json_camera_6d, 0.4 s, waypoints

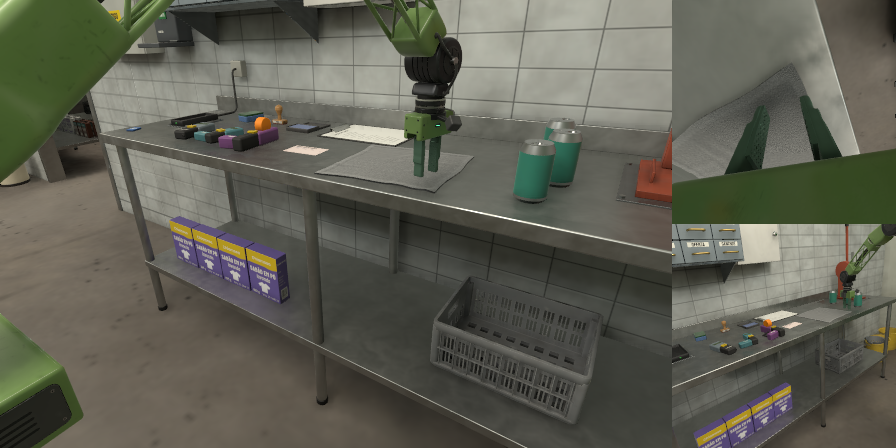R 207 -117 933, 3 90 43, -77 30 -57, 40. Camera 1210, -3 -91 -42
{"arm": {"position": [0.207, -0.117, 0.933], "rotation": [0.643, 0.307, -0.702, -0.765, 0.296, -0.571], "gripper": 0.040}}

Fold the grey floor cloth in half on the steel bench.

{"arm": {"position": [0.200, -0.091, 0.944], "rotation": [0.643, 0.306, -0.702, -0.765, 0.299, -0.571], "gripper": 0.040}}
